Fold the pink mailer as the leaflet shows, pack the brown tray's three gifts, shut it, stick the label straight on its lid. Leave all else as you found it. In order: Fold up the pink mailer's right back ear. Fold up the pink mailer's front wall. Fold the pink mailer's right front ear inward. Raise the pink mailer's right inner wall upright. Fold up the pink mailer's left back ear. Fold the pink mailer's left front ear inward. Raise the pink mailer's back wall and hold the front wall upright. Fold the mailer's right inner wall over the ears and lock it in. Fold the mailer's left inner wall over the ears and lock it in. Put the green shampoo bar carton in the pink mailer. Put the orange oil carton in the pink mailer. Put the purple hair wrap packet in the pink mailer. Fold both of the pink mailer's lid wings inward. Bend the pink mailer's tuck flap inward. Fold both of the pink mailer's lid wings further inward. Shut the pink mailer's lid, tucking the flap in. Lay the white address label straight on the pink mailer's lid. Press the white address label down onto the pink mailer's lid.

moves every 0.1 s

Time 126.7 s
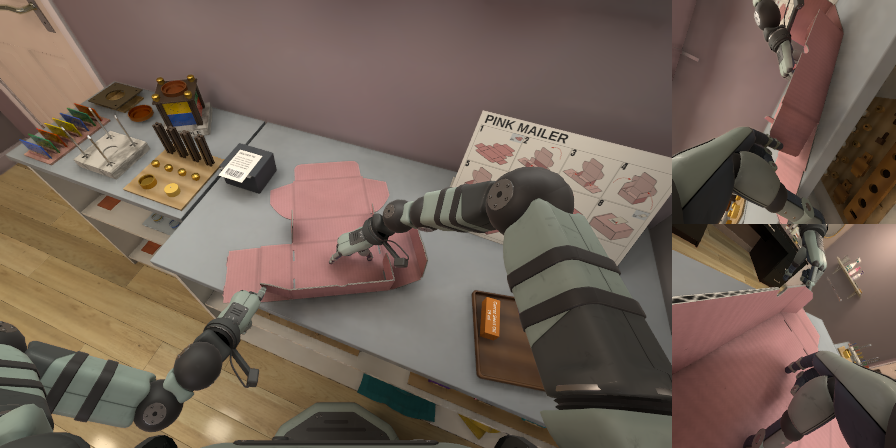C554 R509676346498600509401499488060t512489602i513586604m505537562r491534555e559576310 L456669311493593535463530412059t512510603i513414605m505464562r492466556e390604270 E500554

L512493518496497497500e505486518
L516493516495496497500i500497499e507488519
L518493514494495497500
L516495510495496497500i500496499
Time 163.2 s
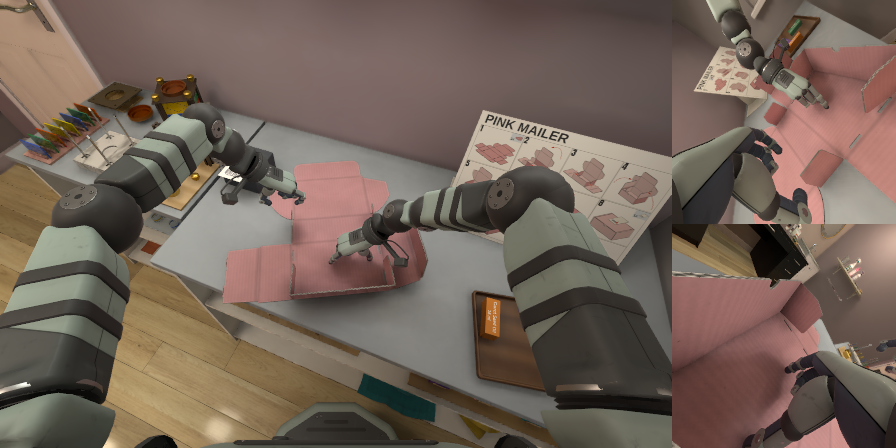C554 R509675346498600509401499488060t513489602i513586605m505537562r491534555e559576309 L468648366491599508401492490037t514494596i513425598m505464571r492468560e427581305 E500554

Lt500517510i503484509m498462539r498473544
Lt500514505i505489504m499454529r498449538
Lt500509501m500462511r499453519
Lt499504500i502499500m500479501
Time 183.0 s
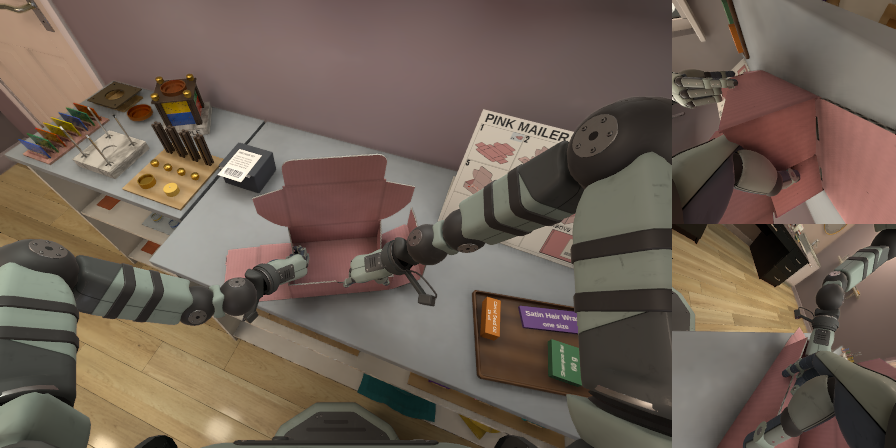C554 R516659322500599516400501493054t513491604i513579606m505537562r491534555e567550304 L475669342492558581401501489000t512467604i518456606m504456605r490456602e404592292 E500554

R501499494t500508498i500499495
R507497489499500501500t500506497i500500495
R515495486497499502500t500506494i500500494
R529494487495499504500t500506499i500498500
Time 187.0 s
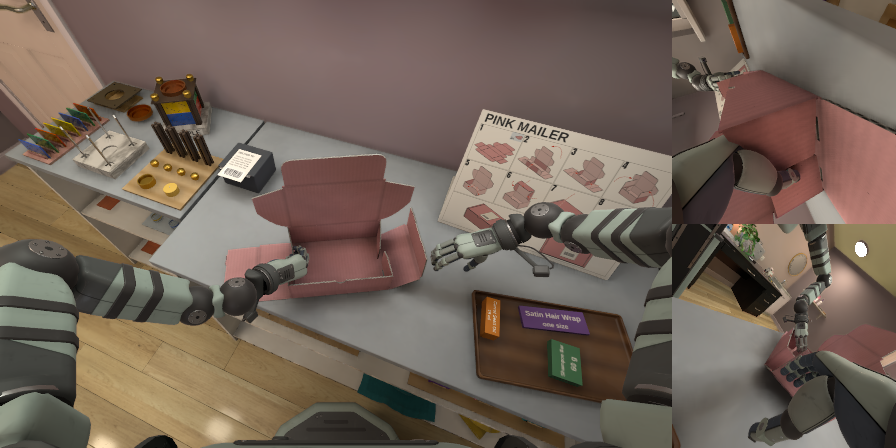C554 R565659335473596497404472490066t513499605i517577605m503579605r490579602e601572293 L475669342492558581401501489000t512467604i518456606m504456605r490456602e404592292 E500554

R491509532t500506501
R493508522t500501500i500499500m500499500r500499500
R495505513t500504500i500499500m500499500r500499500
R498502506t500510500i500495501m500497500
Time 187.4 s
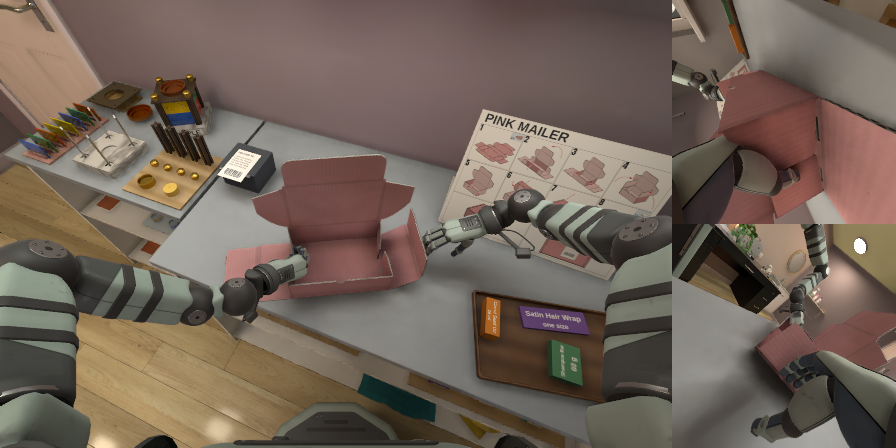C554 R562662345473596497404472490060t513503605i517576606m503576605r490577602e596583295 L475669341492558581401501489000t512467604i518456606m504456605r490456602e404592291 E500554

Rt500499500i500501500m500499500
Ri500501500
Rm500501500
R495499500m500501500
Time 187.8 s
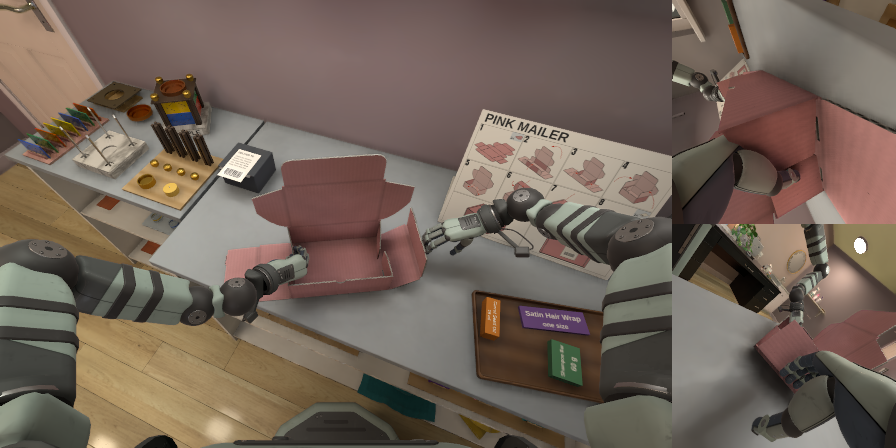C554 R562662345473596497404473490059t513504605i517576606m503575605r490576602e596583296 L475669341492558581401501489000t512467604i518456606m504456605r490456602e404592291 E500554

R488497499500500501500
R481493499500500503500
R476488498499500505500
R473485498499500505500
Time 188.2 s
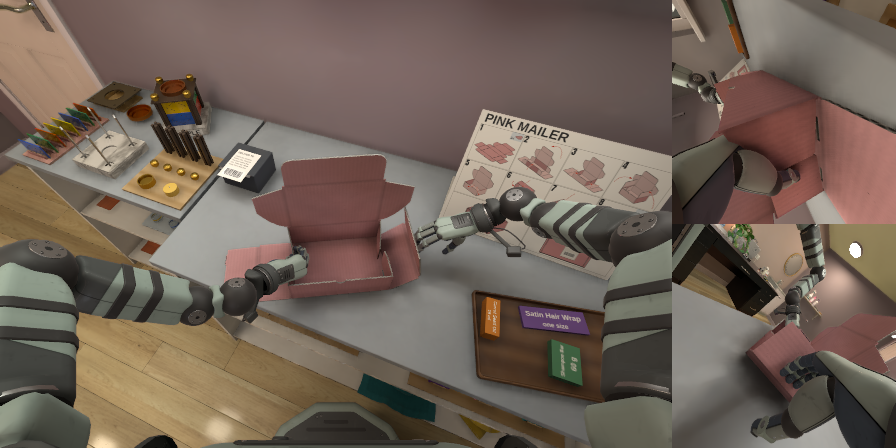C554 R556659345469595497406468490060t513503605i517576606m503575605r490576602e595581296 L475669341492558581401501489000t512467604i518456606m504456605r490456602e404592291 E500554

R472485497
R471488497500500501500
R470493498
R469495498i501502499e493491505
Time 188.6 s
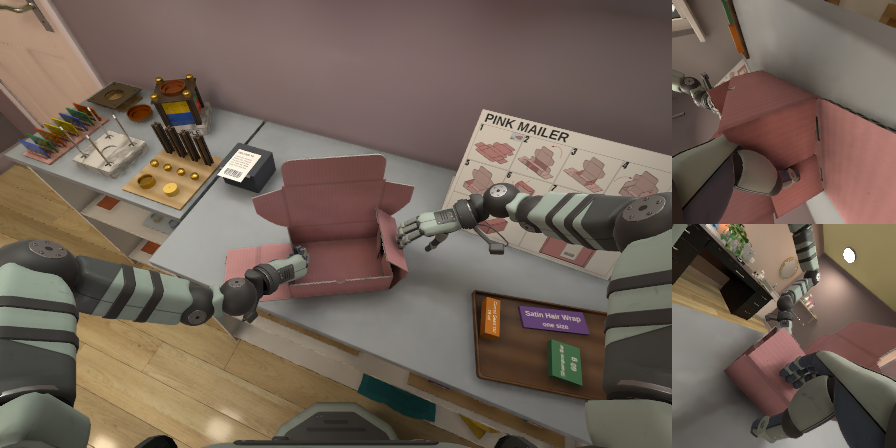C554 R544654343466594497407466490059t513503605i517574606m503575605r490576602e593574298 L475669341492558581401501489000t512467604i518456606m504456605r490456602e404592291 E500554

R469495497
R470497497500500498500
R470501498500500496500m500501500
R473506499501500494500
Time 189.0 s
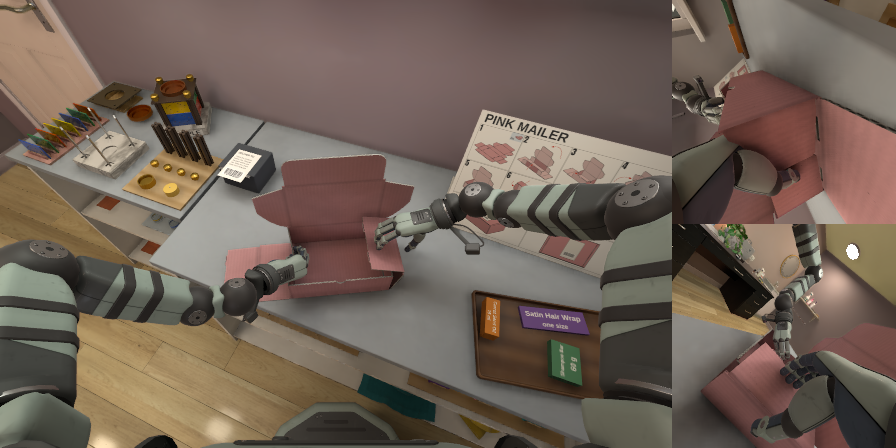C554 R531653342468595497406468490060t513503605i518576605m503575605r490576602e588570301 L475669342492558581401501489000t512467604i518456606m504456605r490456602e404592292 E500554

R478514498501500492500i499499500
R484519500501500490500m500501500
R490522503501500489500t500502499m500501500
R494520504501500488500m500501500
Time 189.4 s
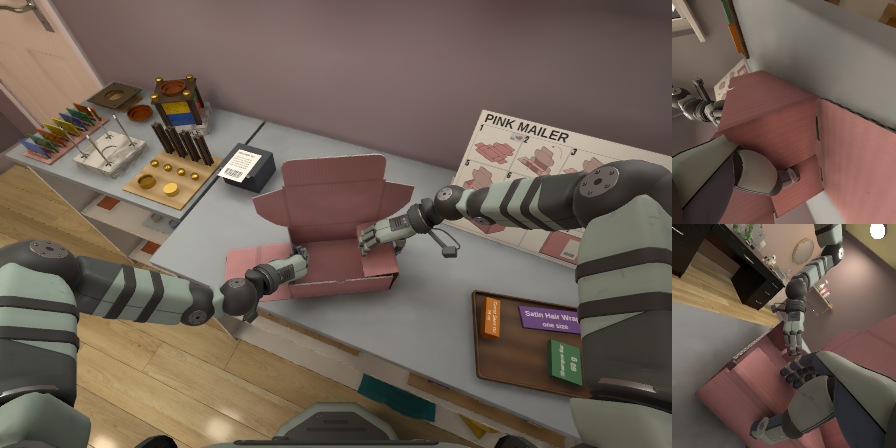C554 R525661342481598498402481490062t513501605i517576605m503576605r490576602e579569305 L475669342492558581401501489000t512467604i518456606m504456605r490456602e404592292 E500554

R495516503501500489500
R497509503501500492500t499502500
R499504502
Ri500501501
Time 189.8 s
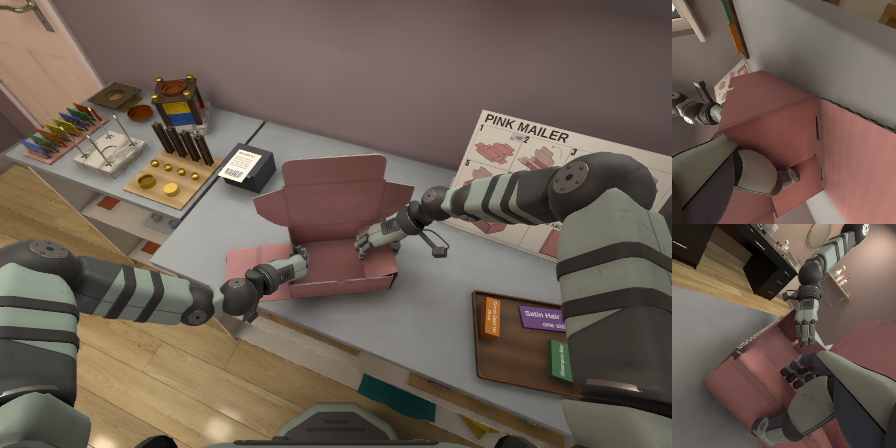C554 R525664343493600500401493490060t513503604i517575605m504576605r490576602e573568307 L475669342492558581401501489000t512467604i518456606m504456605r490456602e405592292 E500554

R500503501t499502501
hold
Rm499500501
R500504501t500510500i500496500m500498500r500497500 Lt503479491i499515494m500506498r500503499
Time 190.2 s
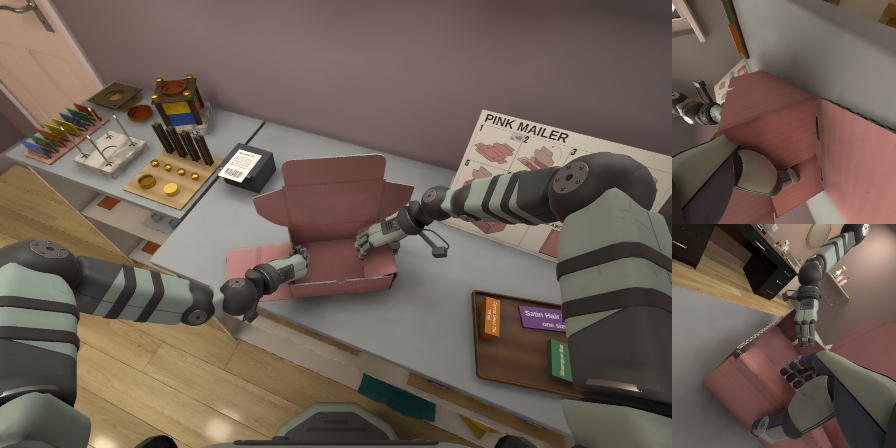C554 R525664343492600500401492490060t513503605i518576606m504576605r490576602e573568307 L475669342492558581401501489000t512467604i518456606m504456605r490456602e404592292 E500554

R501505502500500498500r500495500 Lt505469483i498521490m500509496r501505498
R502506502t500509500m500497500 Lt505469482i499522489
R502507502500500497500t500507500r500499500 Lm501509495
R503508503i499495501
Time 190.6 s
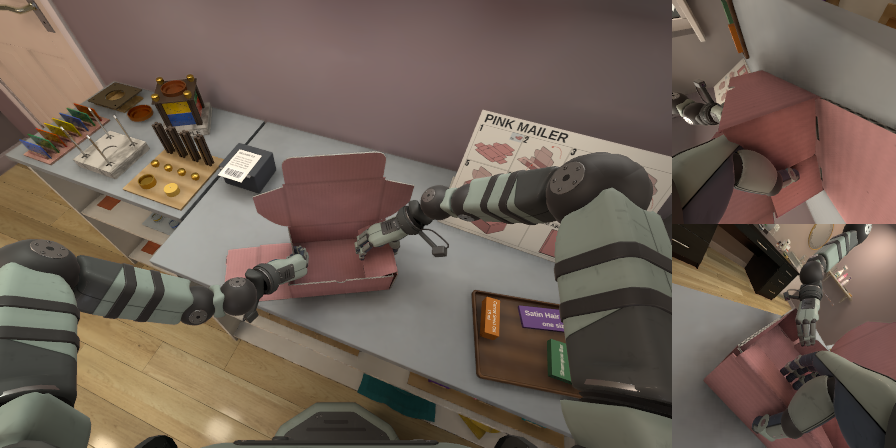C554 R525665344494600500401494489058t514505605i518576605m504576605r490574602e573568307 L475669342491558581401501489000t512465604i517456606m503456605r490457602e405592292 E500554

R505509503499501496500
R506510504
R506511504500501496500i499495501
R507512504500501495500
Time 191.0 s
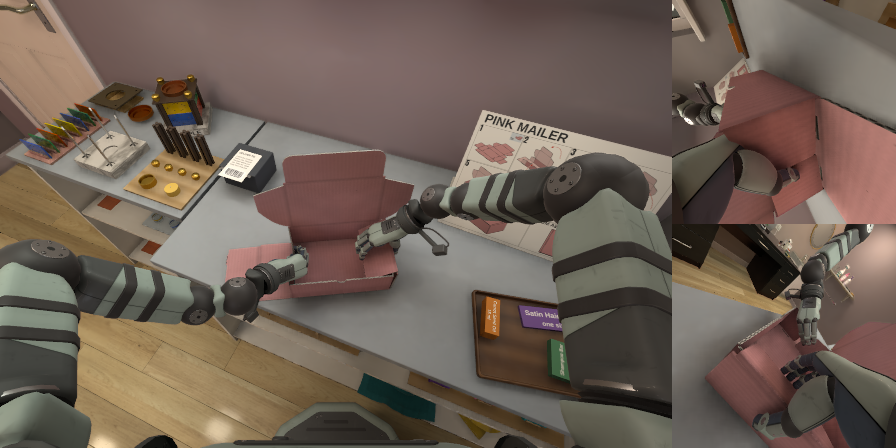C554 R525665345495600500401495488059t515507605i518579605m504578604r490575602e572569308 L475669343491557581401501489000t512465604i517456606m503456605r490457602e405592293 E500554

R508512505
R509512505500502495500 L496511501
R510512505500502494500 L496509501
R510513506i499492500m499495501r499499500 L497508501e505505502
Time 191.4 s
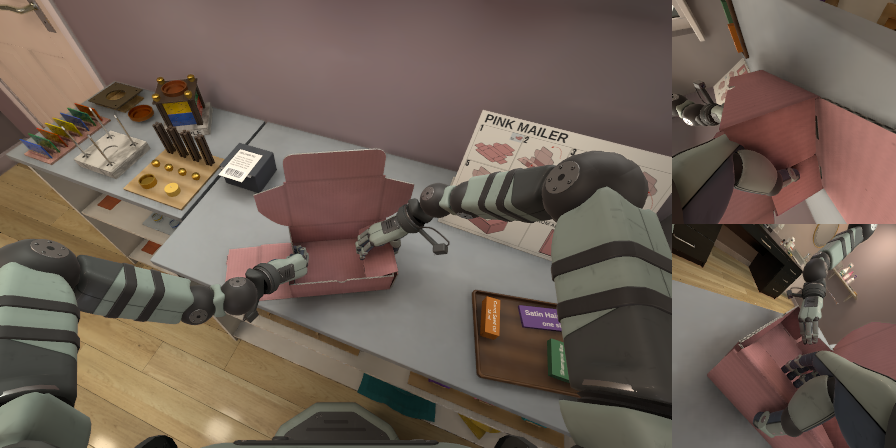C554 R526665345497600500401497487059t515509605i519581605m505580604r490577602e572568308 L475669342491558581401501489000t512466604i518456606m503456605r490457602e405592293 E500554

R511513506500503494500t498504500 L497506501e506501504
R512513506500503493500 L498505501e507503504
R512513507 L498504501e505502503
R513513507500503493500r499497501 L498503501e503500502
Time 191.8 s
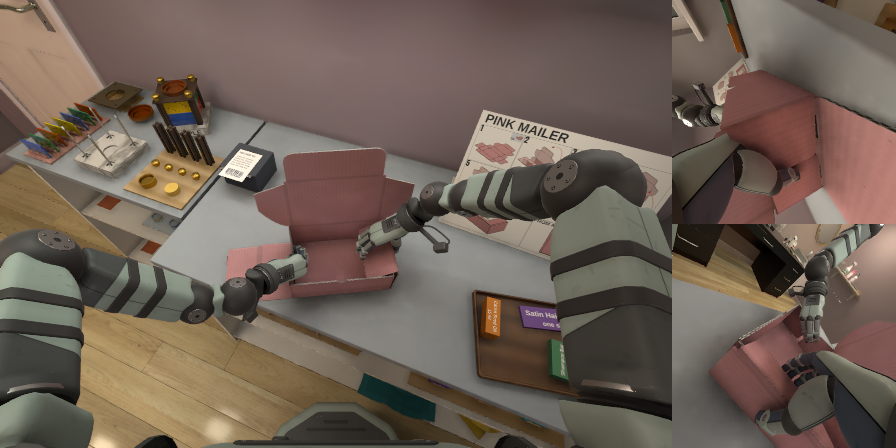C554 R527665345498600500401499487059t514511605i520583604m506582604r491579601e572568308 L475669342490557581401500488000t513466604i518456606m503456605r490457603e408590295 E500554

R514513507500503493500r499497501 L499502501e504502502
Rr499497501 L499501502e504502502
Rr498498501
R513514505503504495500
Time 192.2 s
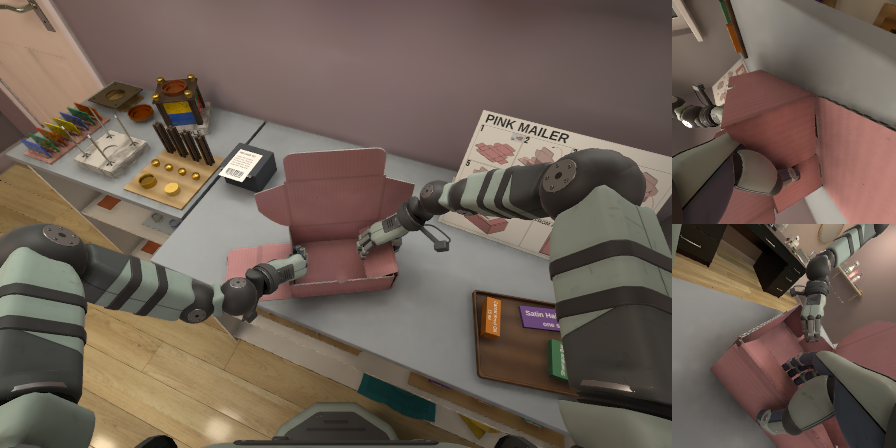C554 R528665346499600501401500486059t513512605i520584604m506584604r491581602e571567308 L475669342490557581401500488000t513466604i518456606m503456605r490457603e409588296 E500554

R513513504508504497500
R513513504512504499500r498498501
R513513504513504500500
R513512503514504500500r500499500
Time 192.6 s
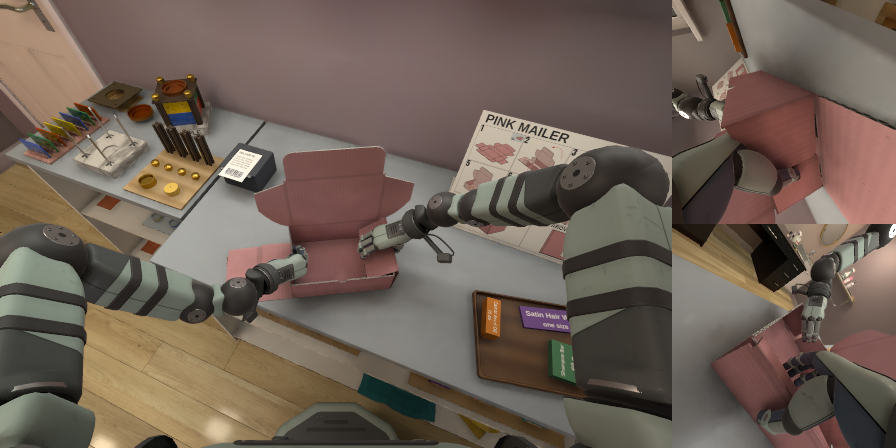C554 R528665345493598517401495487060t513512605i520586603m506585604r489581602e575565306 L475669342490557581401500488000t513466604i518456606m503456605r490457603e409588295 E500554

R512512502511504499500r500499500
R511511503506504497500
Rr500499500
hold
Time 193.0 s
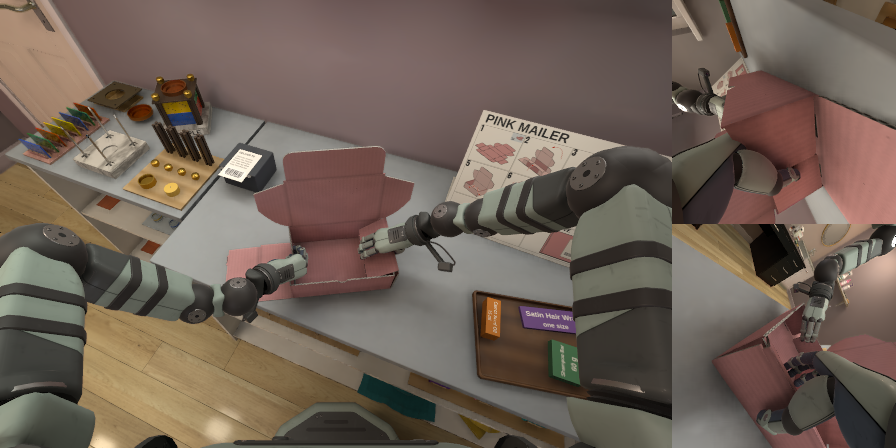C554 R528666345491597524401493488061t513512605i519587603m505585604r490580602e577565305 L475669342490557581401499488000t513466604i518456606m503456605r490457603e409588295 E500554

R501500500500500500500 L501500500500500500500
hold
Ri499488502r500499500
Rt500503500i499491502m499495500 L499500499
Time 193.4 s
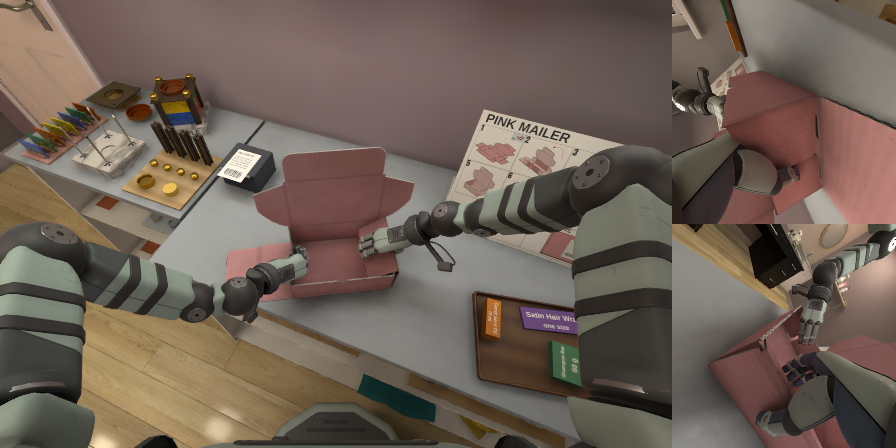C555 R527665344489596524401492487057t513511605i518582604m504579605r490579602e577564304 L475669341489558580401499488000t513466604i518456606m503456605r490457602e408587294 E500554

Rr500499500
Rr500499500
Rm500496500
R506505501501501498500r500499500
R512511503504503496500 L500501498502502499500
R517515503507505495500i500491501r500499500 L501502498503502498500e503504501
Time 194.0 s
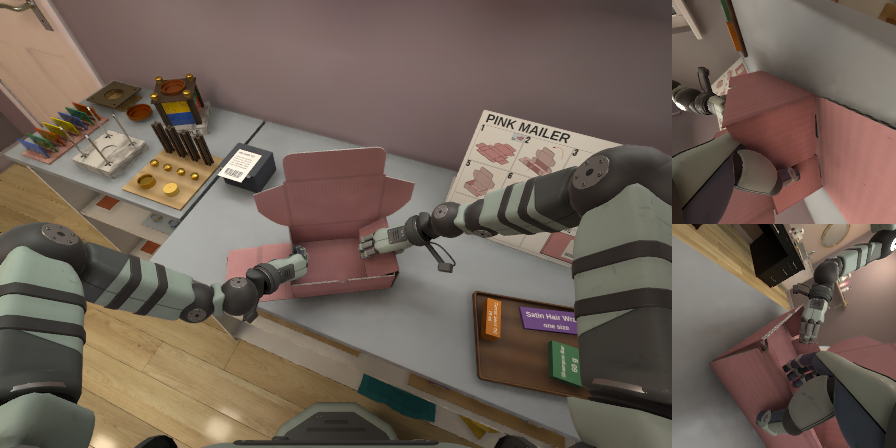C555 R528665344490596526401493487058t513512605i518584604m504581605r490578602e577564304 L475669341490558581401500488000t513466604i518456606m503456605r490457603e409588294 E500554

R517514502510505498500t500501499i499488501m500492500
R515513502512504500500m500490501 L501503498
R515512501513504501500t500499500
R514511501511504501500
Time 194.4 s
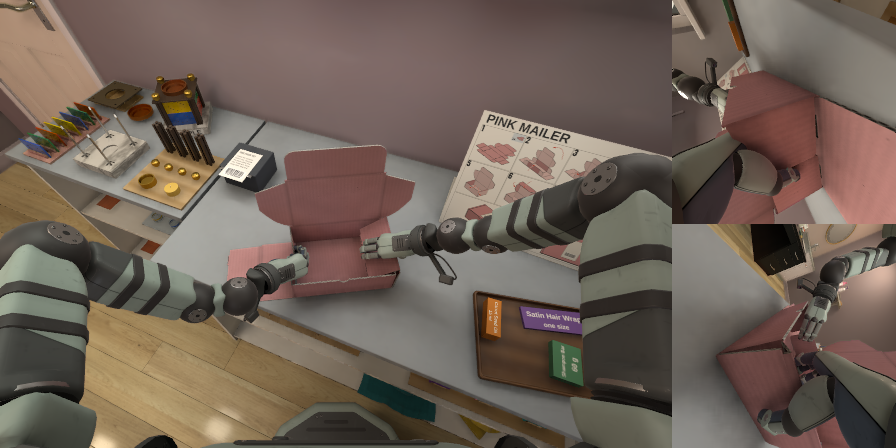C554 R529667345486590542401490489061t513513604i518588603m504585604r490579602e582567304 L475669342491558581401501488000t513466604i518457606m503456605r490457603e410588296 E500554

R513510502506503499500
Rt500501500i500483503m500488501
Rt500503500i500482503m500487501r500498500
R501500500500500500500t500504500i500481503 L501500500500500500500
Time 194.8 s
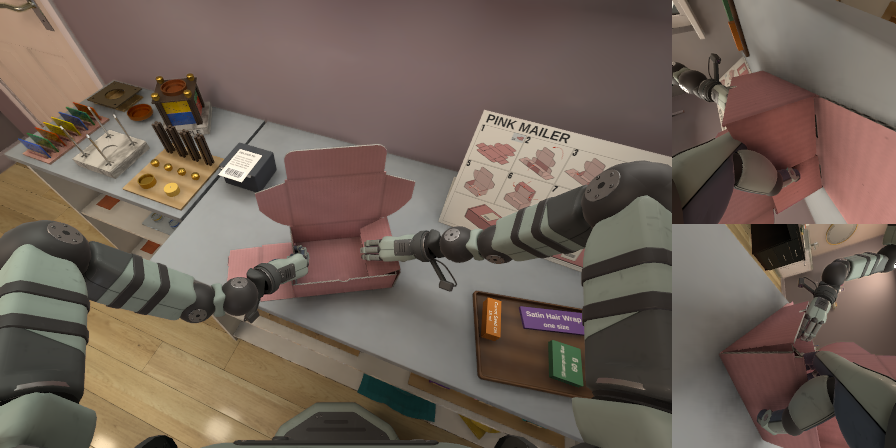C555 R529667345484587547401488489061t513513605i518589603m503586604r490578602e583568303 L475669341491558581401501488000t513466604i518457606m503456605r490457603e410588296 E500554

Rt500504499i499481503
Rt500505499i499483502r500498500
Rt501509499r500498500
Rt501510499r500497500 Lt503469482r500505497
